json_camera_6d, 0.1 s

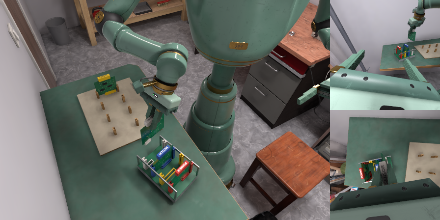R -43 42 692, -30 82 48, -72 -53 45, 13. L 448 -6 649, -85 49 -22, -43 -39 81, 110. Base. Camera 810, 0 -65 -76
{"right": {"position": [-0.043, 0.042, 0.692], "rotation": [-0.625, 0.212, -0.752, -0.719, -0.532, 0.447], "gripper": 0.013}, "left": {"position": [0.448, -0.006, 0.649], "rotation": [-0.310, -0.783, -0.540, -0.433, -0.389, 0.813], "gripper": 0.110}, "base": [0.000, 0.000, 0.000]}

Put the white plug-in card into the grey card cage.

{"right": {"position": [-0.041, 0.053, 0.699], "rotation": [-0.626, 0.208, -0.752, -0.719, -0.527, 0.453], "gripper": 0.000}, "left": {"position": [0.447, -0.007, 0.650], "rotation": [-0.309, -0.783, -0.539, -0.433, -0.389, 0.813], "gripper": 0.110}, "base": [0.000, 0.000, 0.000]}
